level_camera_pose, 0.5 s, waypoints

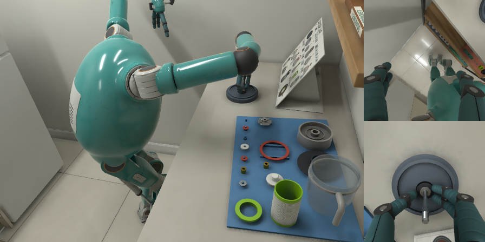R 218 725 1187, 0 100 -1, 53 1 85, 29, tips 0 -24 146, 12 23 146, -12 23 146. L -147 489 1407, 0 100 0, 40 0 -92, 126, tips 0 75 145, 12 -74 147, -12 -74 147. Base. Camera 767, -6 60 80, 100 9 0
R554681547500600499553501585029t500500500i500500500m500500500 L463622602500600500540500408126t500500500i500500500m500500500 B500500500

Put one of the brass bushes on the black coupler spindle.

R554669546500600500552501585026t500502499i500499500m500499500
